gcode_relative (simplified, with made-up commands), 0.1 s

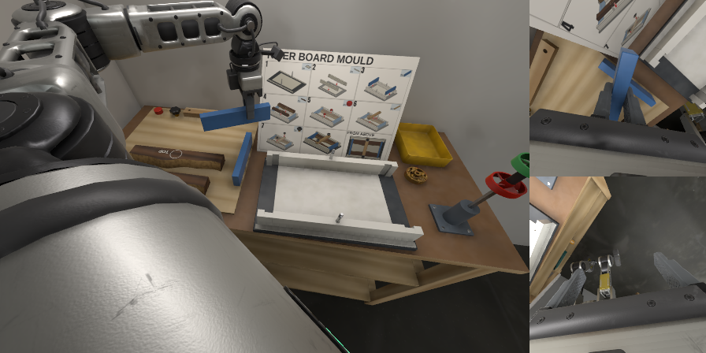R 371 -281 262, 0 0 -100, 0 -100 0, 110. L 403 428 162, 0 1 -100, -47 -89 -1, 19. Base. Head 45 52. Camera 93 54 489, 43 44 -79, 71 -70 0

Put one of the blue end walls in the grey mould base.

T2 G91 G1 X6.4 Y-27.6 Z-2.0 A0.1 B0.1 C5.2 S0.0
